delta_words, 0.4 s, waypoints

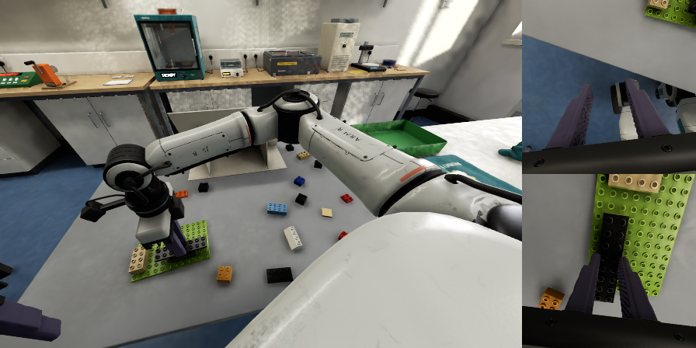R -209 435 217, 0 100 0, -31 0 95, 25. L -329 338 24, 0 100 0, 78 0 63, 45. Base. Head -39 41. Camera 490, 0 66 75, 100 0 0

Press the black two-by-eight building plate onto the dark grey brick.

R down 16 away 1 close 24 L right 0 tipaway 0 B500500500
